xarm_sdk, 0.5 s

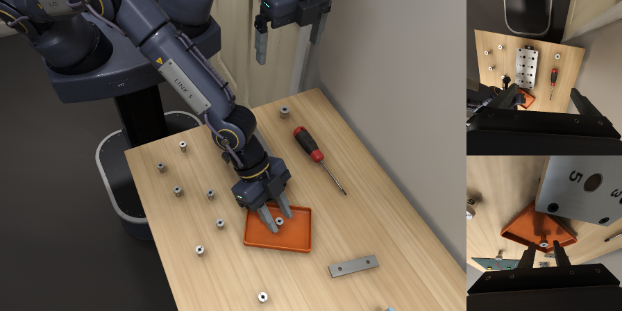R 674 91 840, 56 18 -81, -31 95 0, 36. L 470 209 1087, 0 0 -100, 0 100 0, 110. Camera 947 -161 1567, -51 27 -81, 47 89 0
right.set_servo_cartesian([674.4, 90.7, 839.6, -179.8, 35.9, -161.9])
right.set_gripper_position(275)
left.set_servo_cartesian([470.1, 208.7, 1087.4, -179.9, -0.1, 180.0])
left.set_gripper_position(850)

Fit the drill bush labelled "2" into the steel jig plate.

right.set_servo_cartesian([686.2, 79.6, 873.5, -179.8, 36.0, -161.9])
left.set_servo_cartesian([469.9, 208.6, 1087.6, -180.0, -0.1, 180.0])
